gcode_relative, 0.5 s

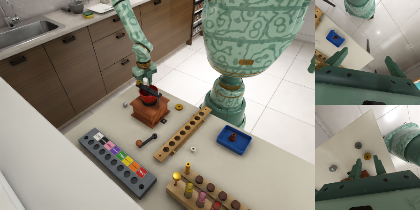R 163 -451 44, 1 0 -100, -67 74 0, 35. L 362 181 308, 0 1 -100, 0 100 1, 110. Base. Camera 917 -271 654, -71 -12 -70, -13 99 -4

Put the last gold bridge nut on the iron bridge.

T1 G91 G1 X0.5 Y-1.2 Z-26.1
